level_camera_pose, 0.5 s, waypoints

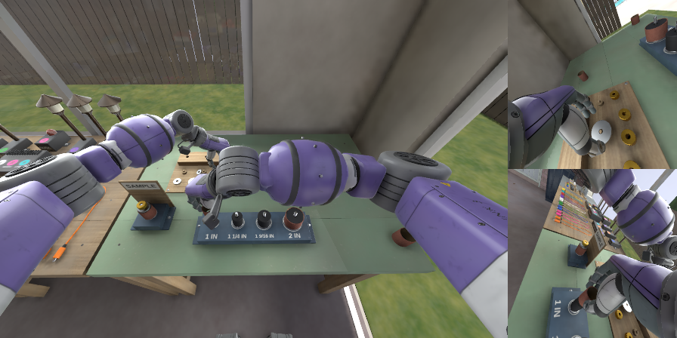R -124 406 223, 0 100 0, -87 -1 50, 22, tips 15 29 124, 24 65 126, 6 66 125, -11 43 55. L -120 475 452, 0 100 0, -94 0 -34, 55, tips 15 -12 124, 24 -82 126, 6 -82 125, -10 -41 66. Base. Head 0 48. Camera 529, 0 74 67, 100 0 0
R469601306500600500413499550022t500500500i500500500m500500500r500500500 L470619363500600500406500466055t500500500i500500500m500500500r500500500 B500500500 E500500

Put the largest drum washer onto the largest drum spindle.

R469604306500600500413499550007t501511497i499494499m500495498 Lr500500499
